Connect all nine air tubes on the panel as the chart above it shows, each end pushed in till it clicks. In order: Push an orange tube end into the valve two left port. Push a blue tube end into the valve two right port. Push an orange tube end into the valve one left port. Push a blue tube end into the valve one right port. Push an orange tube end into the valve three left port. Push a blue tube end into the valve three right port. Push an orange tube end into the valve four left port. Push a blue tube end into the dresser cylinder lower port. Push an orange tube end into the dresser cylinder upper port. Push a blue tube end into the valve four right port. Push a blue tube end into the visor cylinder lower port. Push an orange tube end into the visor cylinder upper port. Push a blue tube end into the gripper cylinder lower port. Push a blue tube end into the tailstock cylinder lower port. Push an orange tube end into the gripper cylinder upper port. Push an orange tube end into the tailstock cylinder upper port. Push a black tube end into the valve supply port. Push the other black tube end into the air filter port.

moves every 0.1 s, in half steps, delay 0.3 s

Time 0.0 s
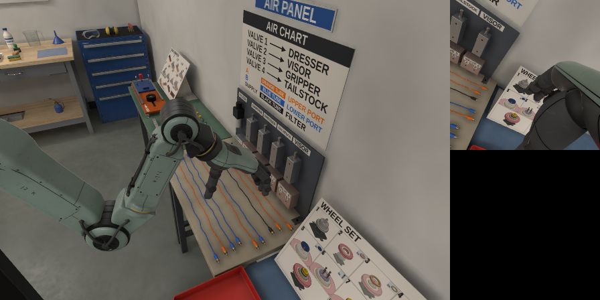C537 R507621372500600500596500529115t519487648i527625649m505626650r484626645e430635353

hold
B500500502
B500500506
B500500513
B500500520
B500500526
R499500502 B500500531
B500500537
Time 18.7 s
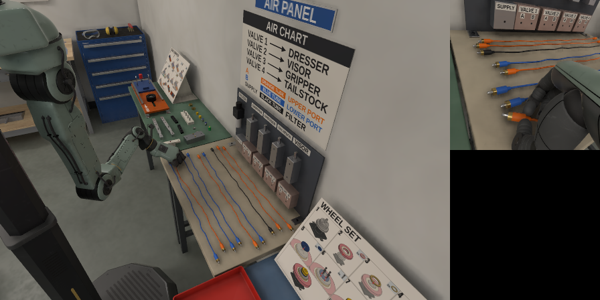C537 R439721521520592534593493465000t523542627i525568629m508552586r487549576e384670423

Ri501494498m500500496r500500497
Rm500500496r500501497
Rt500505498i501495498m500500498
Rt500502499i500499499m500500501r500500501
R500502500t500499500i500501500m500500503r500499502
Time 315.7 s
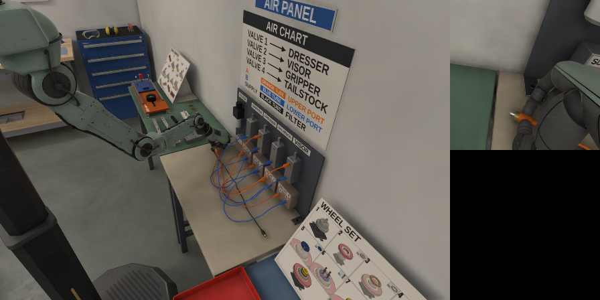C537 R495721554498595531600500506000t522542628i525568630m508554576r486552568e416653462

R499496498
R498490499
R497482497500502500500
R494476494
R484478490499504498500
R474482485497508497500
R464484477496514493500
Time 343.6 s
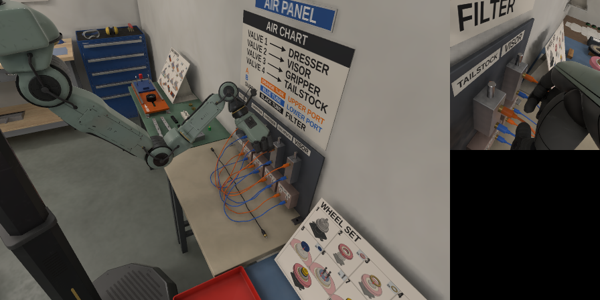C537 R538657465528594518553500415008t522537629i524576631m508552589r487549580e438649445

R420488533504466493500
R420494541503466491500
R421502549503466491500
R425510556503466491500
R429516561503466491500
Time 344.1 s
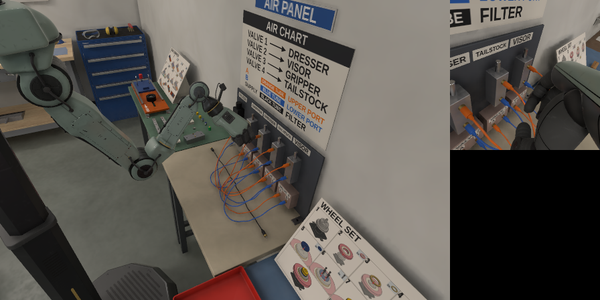C537 R517651472528592528575498434008t522537629i524576631m507552590r487549580e423659440

R434524566502464491500
R437530569500464494500
R444536571501464496500
R453540573499464498500
R459546571498466501500
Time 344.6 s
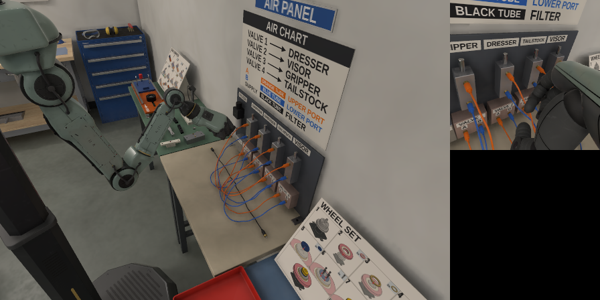C537 R497655489525589538592490462008t522537629i524576631m507552590r487549580e405666434

R466550569498468501500
R474554566497468503500
R480558565497468505500
R488564564497466505500
R494570562495466506500
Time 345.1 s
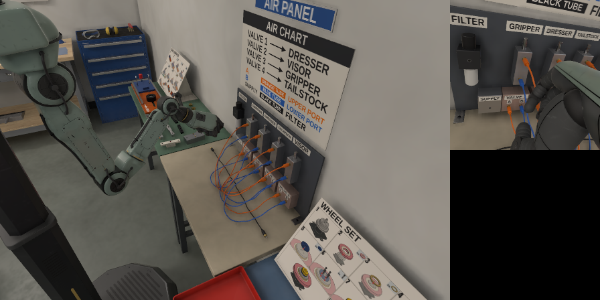C537 R484667508513590542599489493008t522537629i524576631m507552590r487549580e397668430

R501574558496466507500
R510578555496466507500
R517582549498466507500
R524580545500468506500
R529574535501476504500
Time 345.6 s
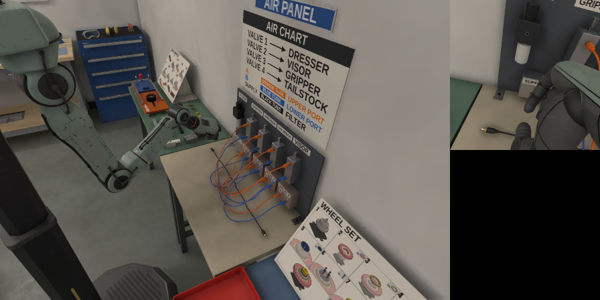C537 R481686525495592538597495526008t522537629i524576631m507552590r487549580e399667433

R528566525501482502500
R522552518501488502500
R518536511
R512522505
hold
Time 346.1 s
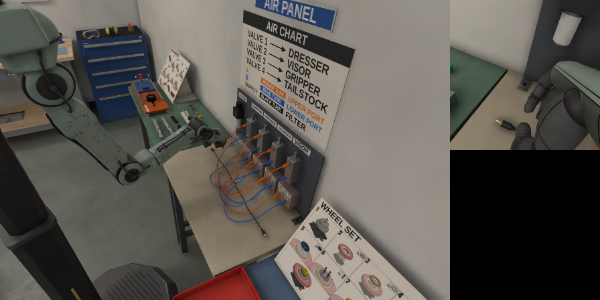C537 R486706535481592534587500549008t522537629i524576631m507552590r487549580e408664439

R502502499500500500500
hold
hold
R497508509500502500500
R491516517500504500500
R484522524500504500500
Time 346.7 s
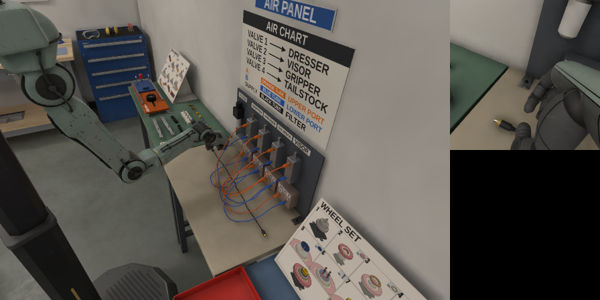C537 R488710536480592534587500550008t522537629i524576631m507552590r487549580e411663441

R484526524499504498500
R489524518500504500500
R496520507
R501520502
R500518500
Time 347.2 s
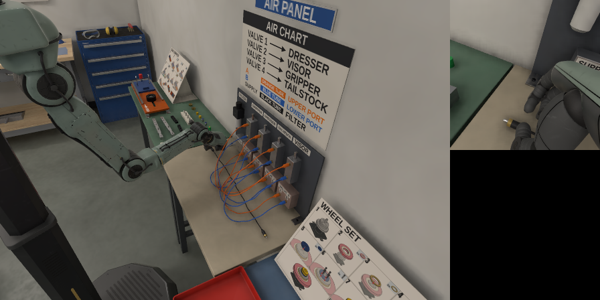C537 R486715541482592534588500547008t522537629i524576631m507552590r487549580e410663443

R498516501
R498512501
R500506500
hold
hold
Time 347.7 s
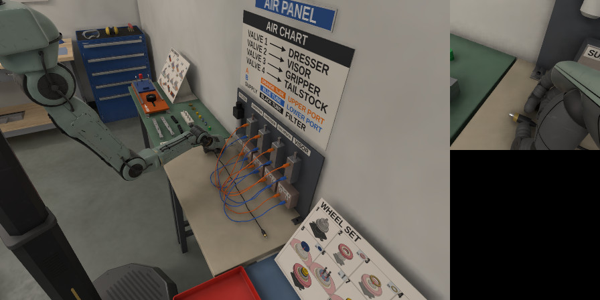C537 R485720542481592535589500546008t522537629i524576631m507552590r487549580e410663444

Rt500502500i500496500
Rt499504500i500495500
Ri500495500
Ri501495500
Rt500502500i501495500
R502502499t500502500i501495500
